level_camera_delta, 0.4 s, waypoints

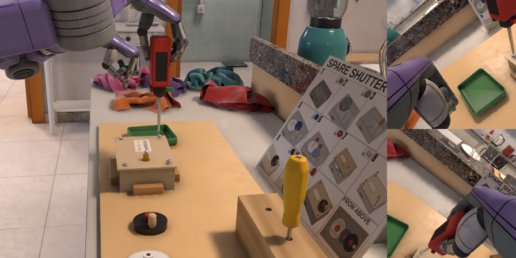R -66 190 1018, -2 100 0, 97 2 25, 35, tips 15 21 124, 20 71 125, 4 71 125, -12 71 121. L -166 296 1164, 1 100 0, -98 1 -19, 0, tips 21 -44 80, 17 -47 124, 6 -44 74, -10 -40 66. Base. Camera 445, 1 33 94, 100 -3 0

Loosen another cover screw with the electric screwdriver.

R427490485500500499485t501542483i499476492m501486495r500493498 L500500499500500500500t501500501i500499500m500500500r500500500 B500500500
